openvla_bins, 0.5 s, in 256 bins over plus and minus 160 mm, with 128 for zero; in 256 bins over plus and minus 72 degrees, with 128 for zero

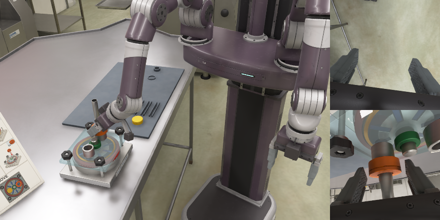R -231 59 1156, -55 37 75, -57 48 -66, 72. L 335 162 873, 3 82 57, 80 31 -51, 94. Base. Camera 1630, -3 -83 -56

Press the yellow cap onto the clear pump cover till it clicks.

138 118 121 126 83 98 195 128 128 128 128 128 128 255 128 128 128
